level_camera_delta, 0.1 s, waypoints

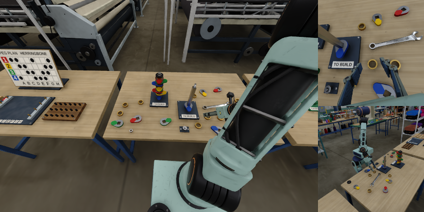R 338 575 394, -11 87 49, 98 0 21, 66. Base. Camera 1488, 0 78 62, 100 0 0

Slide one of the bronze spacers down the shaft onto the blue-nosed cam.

R502501499500500500500 B500500500
